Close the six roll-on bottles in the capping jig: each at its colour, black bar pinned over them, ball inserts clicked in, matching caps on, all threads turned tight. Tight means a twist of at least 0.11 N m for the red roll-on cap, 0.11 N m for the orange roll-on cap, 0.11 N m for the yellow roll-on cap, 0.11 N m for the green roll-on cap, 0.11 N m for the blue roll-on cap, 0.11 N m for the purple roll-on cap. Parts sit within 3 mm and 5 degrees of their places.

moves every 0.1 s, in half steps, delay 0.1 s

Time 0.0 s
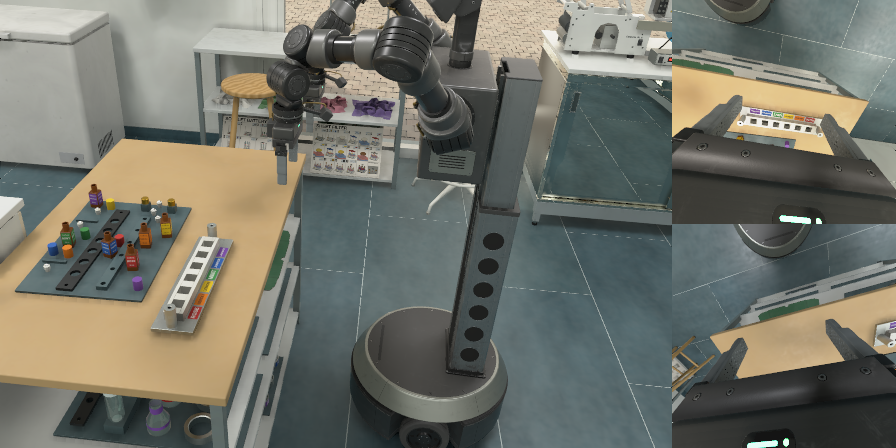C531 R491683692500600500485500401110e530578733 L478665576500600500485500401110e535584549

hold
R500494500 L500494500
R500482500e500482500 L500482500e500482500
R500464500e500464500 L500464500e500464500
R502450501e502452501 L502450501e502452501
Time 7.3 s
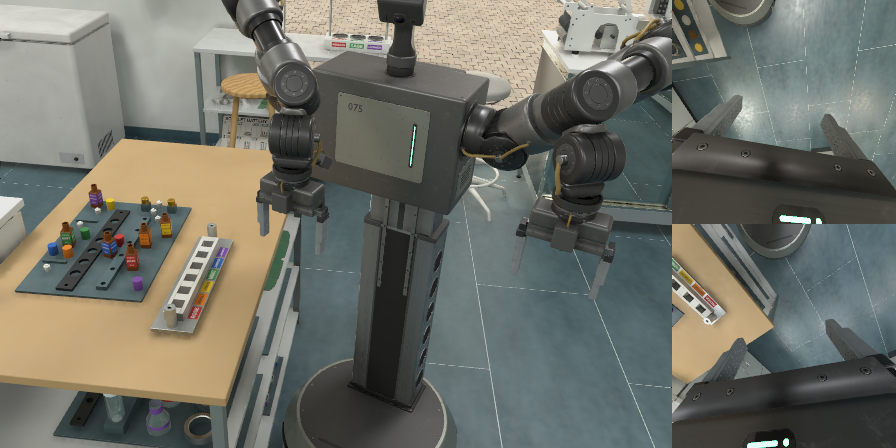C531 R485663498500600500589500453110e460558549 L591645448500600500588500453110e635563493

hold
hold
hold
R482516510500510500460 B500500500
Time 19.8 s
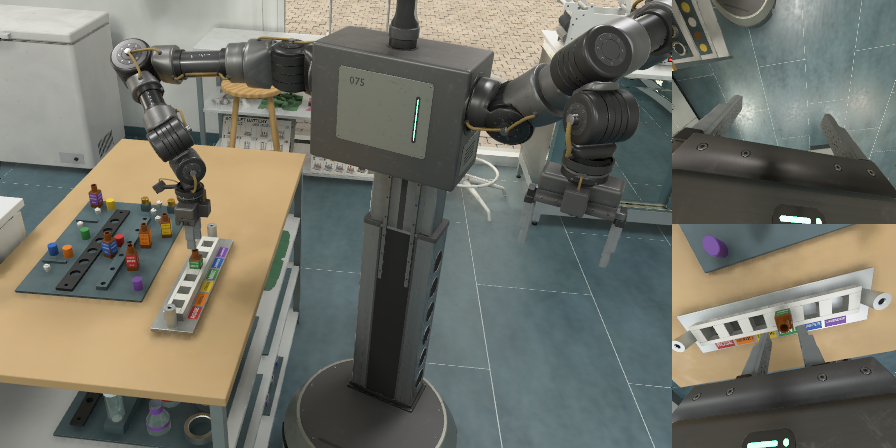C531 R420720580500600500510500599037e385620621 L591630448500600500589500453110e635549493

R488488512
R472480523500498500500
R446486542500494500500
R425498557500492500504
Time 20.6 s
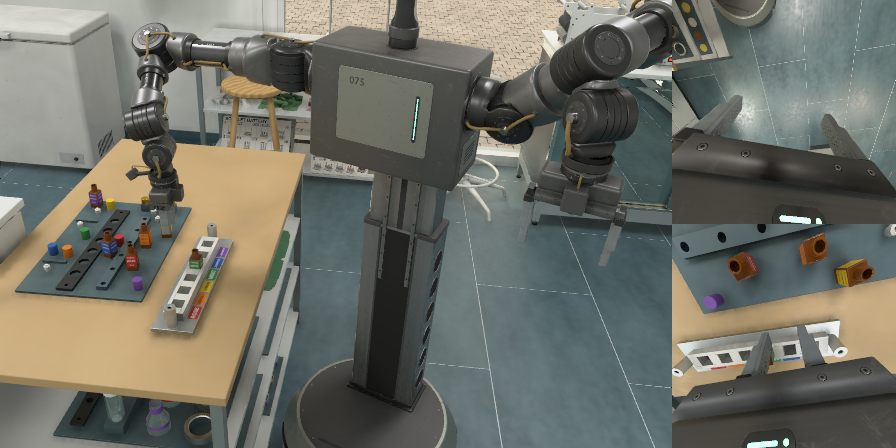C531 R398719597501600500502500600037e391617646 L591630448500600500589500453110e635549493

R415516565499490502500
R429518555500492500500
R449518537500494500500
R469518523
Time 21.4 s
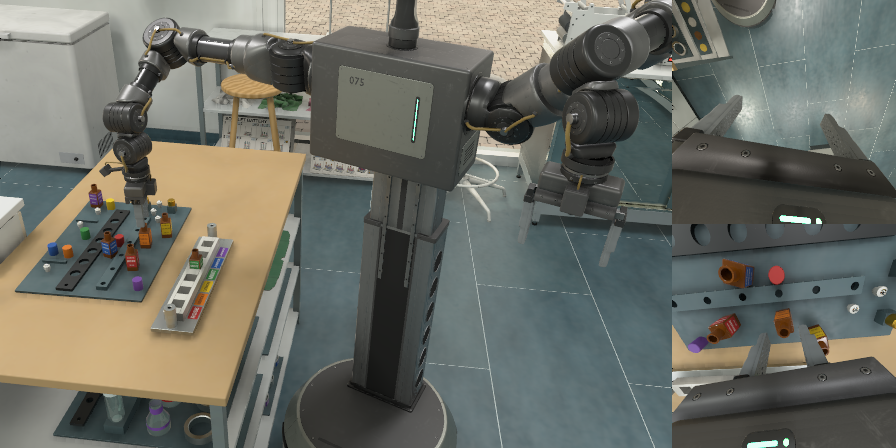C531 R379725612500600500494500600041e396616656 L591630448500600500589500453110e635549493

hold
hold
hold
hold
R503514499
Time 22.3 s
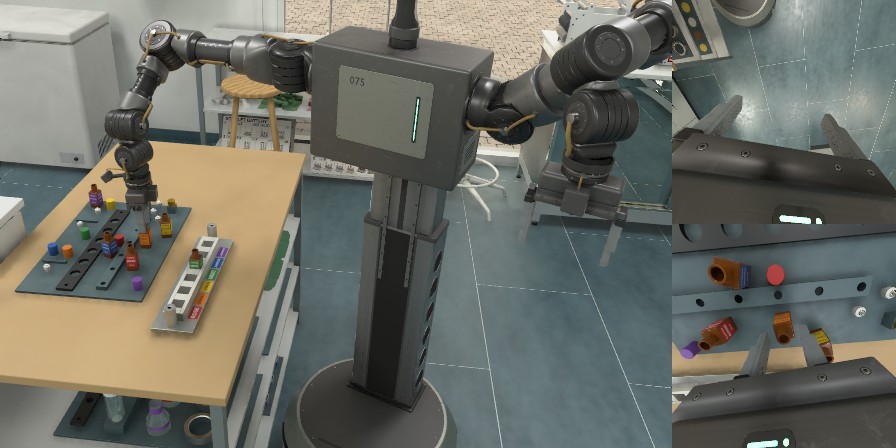C531 R379731612500600500494500600041e395617653 L591630448500600500589500453110e635549493

R502534501
R502520501
R500508500
R500500500
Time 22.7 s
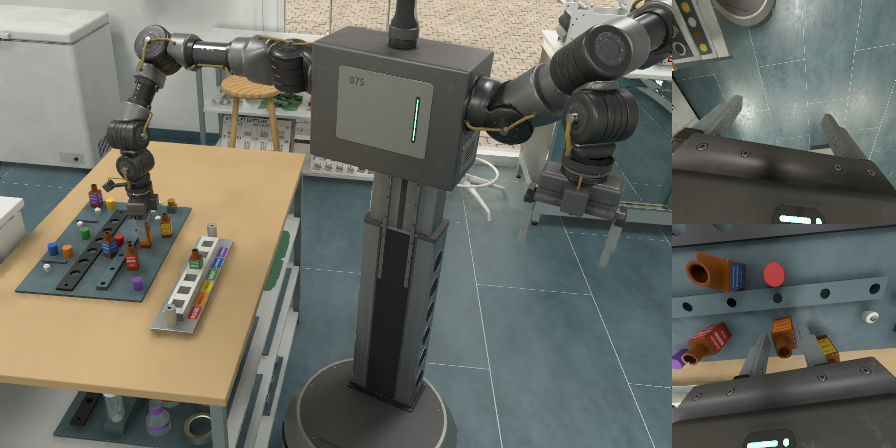C531 R379737612500600500494500600041e393619649 L591630448500600500589500453110e635549493

hold
R500498500500500500477
hold
hold
R500500500
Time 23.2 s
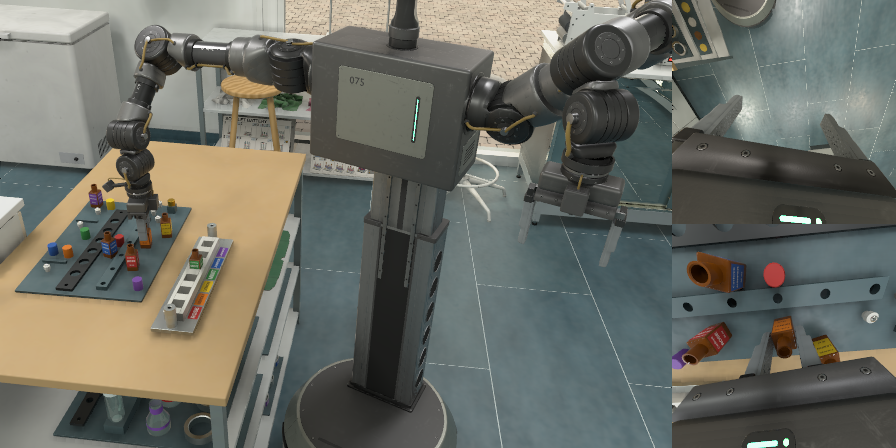C531 R379736612500600500494500600028e393619649 L591630448500600500589500453110e635549493

hold
hold
R500492500
R501480498
R509462485
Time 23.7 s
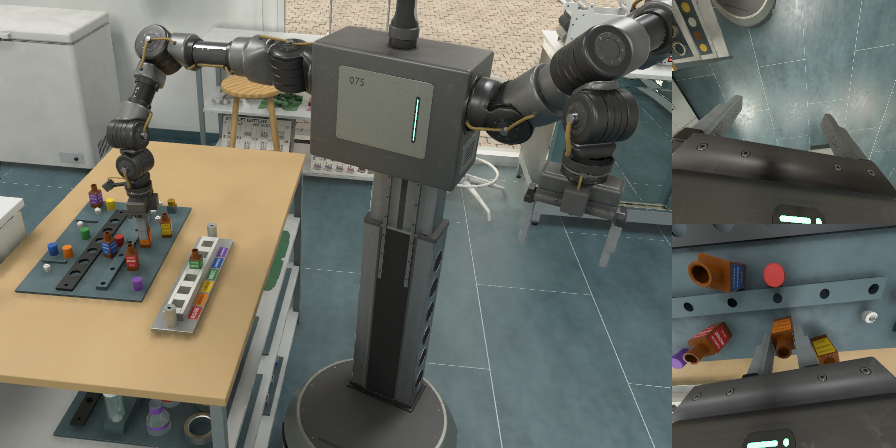C531 R379736612500600500494500600027e393619649 L591630448500600500589500453110e635549493

R524452468500502500500
R542458439500506500500
R557472415501508498500
R567486395501508498500
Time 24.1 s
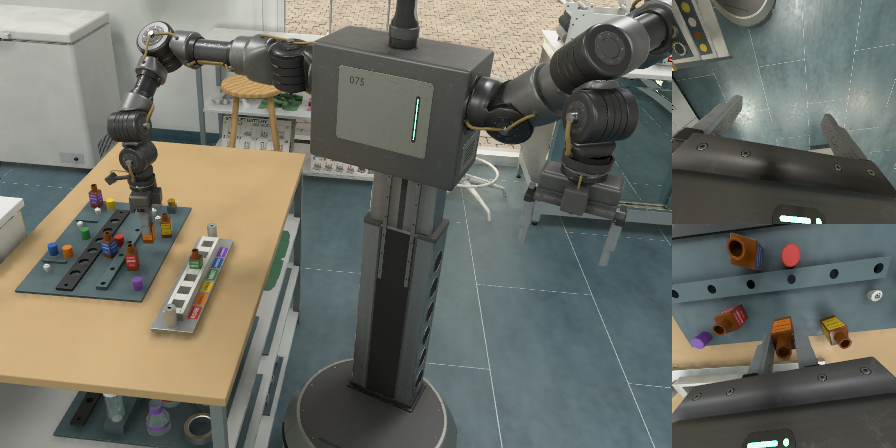C531 R385727603500600499497500600027e393617651 L591630449500600500589500453110e635549493

R570494393501508498500
R572496394500508500500e471514395
R572496394500510500500e474512386
R572494394500510500500e481512374
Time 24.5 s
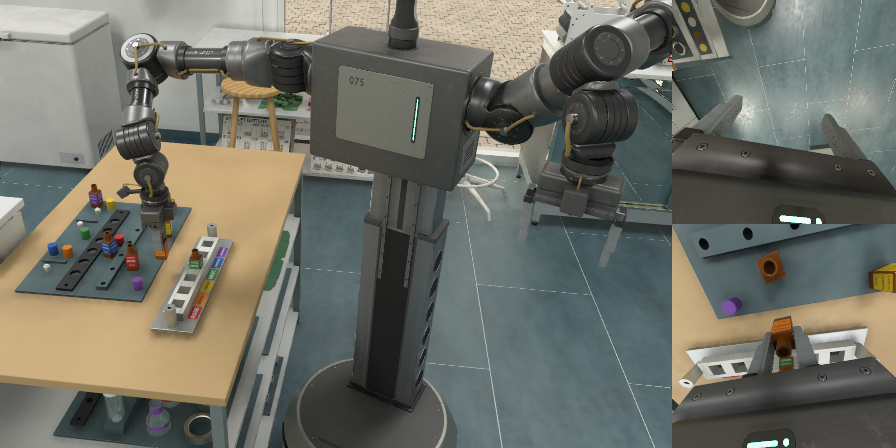C531 R399726582500600500502500600027e387620633 L591630448500600500589500453110e635549493

R571496396500508500500e489512373
R564498403498506499500
R556502417498506499500
R540510442
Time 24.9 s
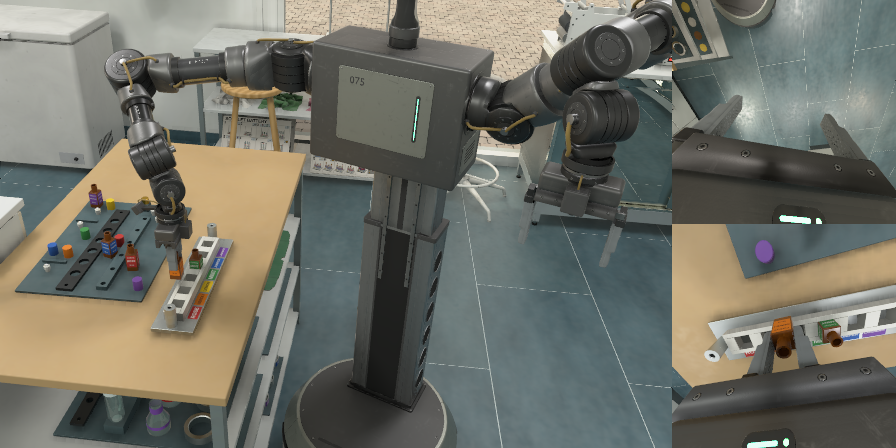C531 R412725561500600500508500600027e385623608 L591630448500600500589500453110e635549493

R526514465500502500500
R511510486500502500500
R503502495
R500500500
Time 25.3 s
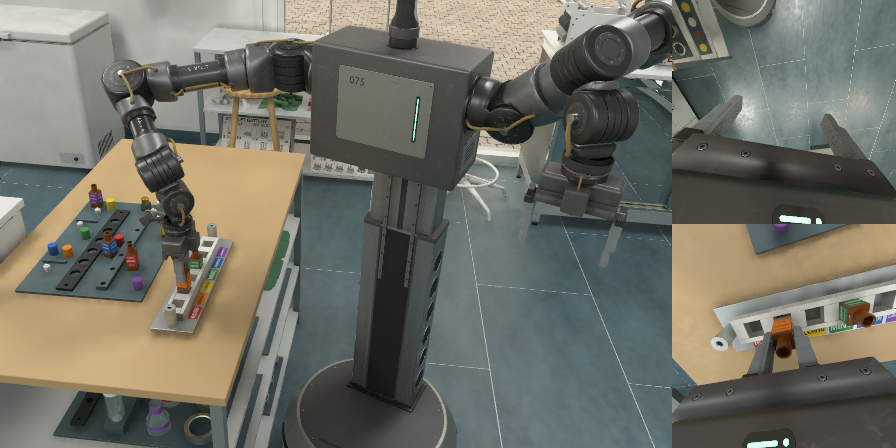C531 R417728555500600500510500600027e386626597 L591630448500600500588500453110e635548493

hold
L500500500
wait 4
R500502500
R498506499
R498514499
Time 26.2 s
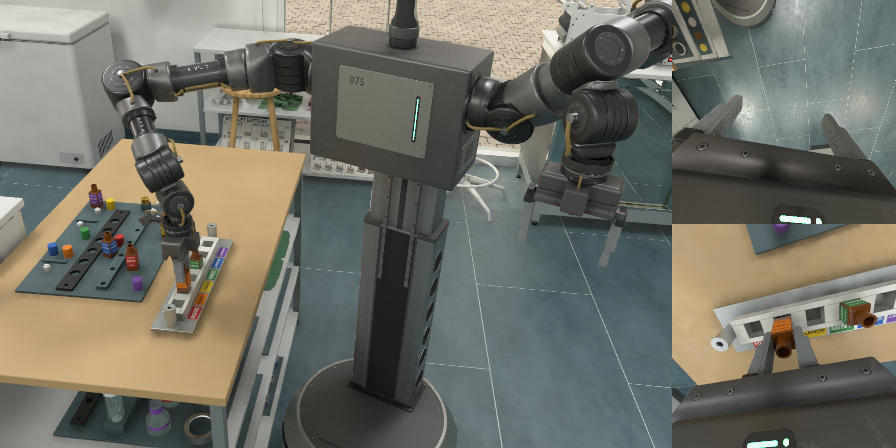C531 R417728555500600500510500599027e386626597 L591630448500600500589500453110e635548493

R499520502
R501524503
R500522500
R500520500
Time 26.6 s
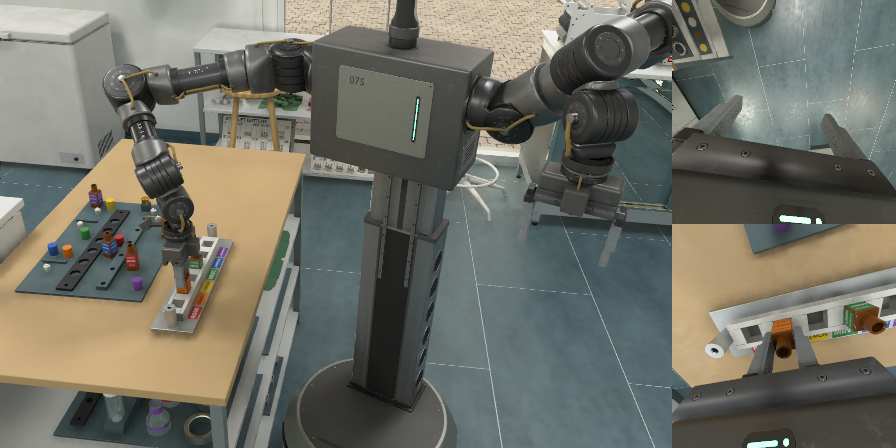C531 R417732555500600500510500600027e386628596 L591630448500600500589500453110e635548493

R500516500
hold
hold
R500500500
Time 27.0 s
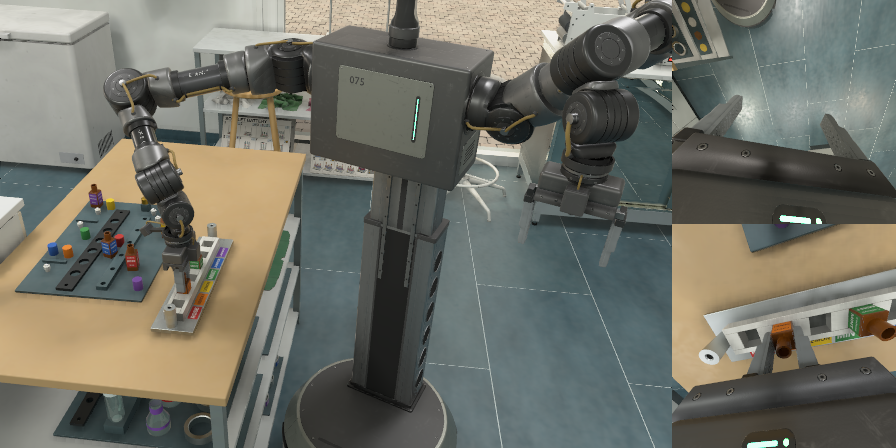C531 R417735555500600500510500600027e387630596 L591630448500600500589500453110e635548493

hold
hold
R500500500500500500510
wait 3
R500492500
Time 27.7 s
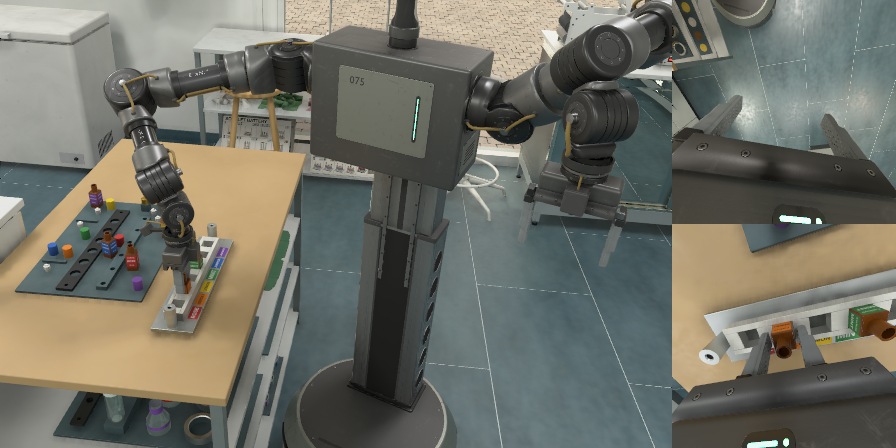C531 R417735555500600500510500600037e387630596 L591630448500600500589500453110e635548493

R500478500
R500460500
R502446501
R490446508500502500500
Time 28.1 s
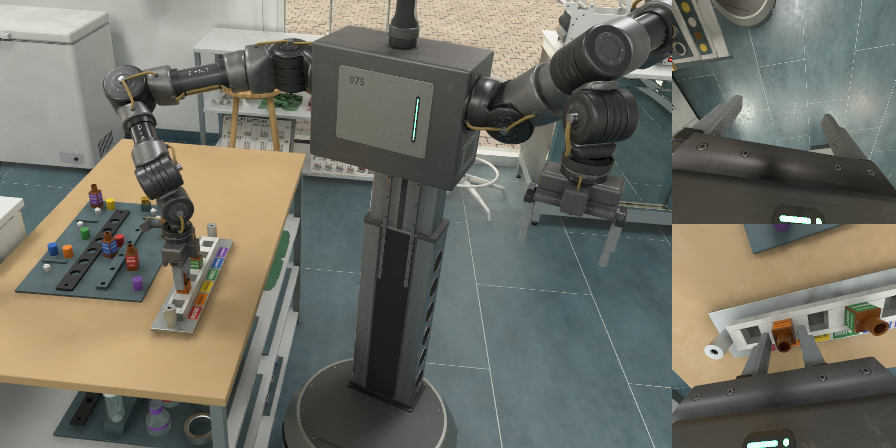C531 R417731555500600500510500599037e386628597 L591630448500600500589500453110e635548493

R469456523500504500500
R442472544501508498504e492468566
R416486564501512498500
R400496575500514500500
